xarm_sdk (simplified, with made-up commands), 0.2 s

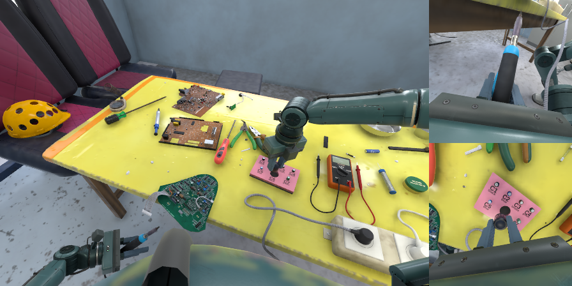R 458 -275 674, 2 2 -100, 14 -99 -2, 26. L 366 180 466, 16 -93 -34, -99 -16 -1, 27. Base. Head -10 45. Camera 109 -15 1163, 70 -12 -71, -17 -98 0
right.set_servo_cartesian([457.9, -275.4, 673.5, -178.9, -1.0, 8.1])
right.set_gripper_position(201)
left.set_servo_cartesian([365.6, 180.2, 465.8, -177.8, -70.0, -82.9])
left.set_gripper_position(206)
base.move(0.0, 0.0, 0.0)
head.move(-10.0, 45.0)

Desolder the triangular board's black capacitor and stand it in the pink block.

right.set_servo_cartesian([462.1, -286.2, 674.5, -179.2, -0.7, 8.4])
right.set_gripper_position(10)
left.set_servo_cartesian([365.6, 180.5, 466.2, -177.3, -70.0, -83.4])
left.set_gripper_position(2)
head.move(-10.1, 45.0)
